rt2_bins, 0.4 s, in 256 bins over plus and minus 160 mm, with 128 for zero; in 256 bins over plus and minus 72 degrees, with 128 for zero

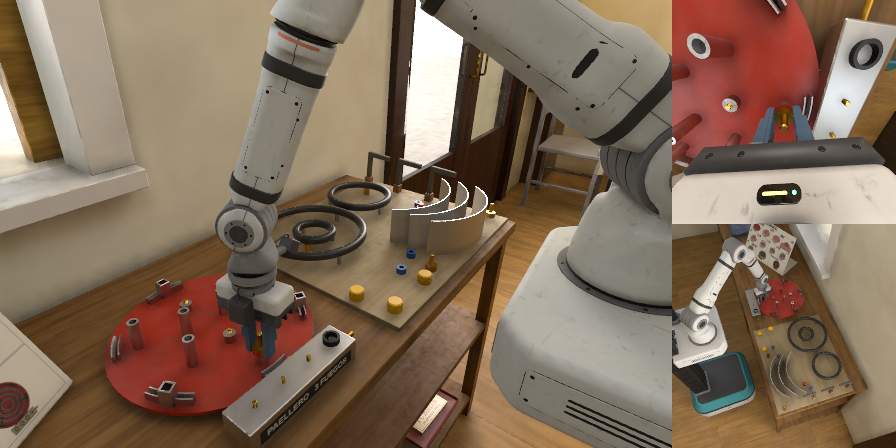R 496 248 51, 0 0 -100, -99 -15 0, 25. Base. Camera 96 593 535, 52 -72 -46, -81 -59 0

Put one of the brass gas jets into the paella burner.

0 127 128 128 128 128 41 163 128 128 128
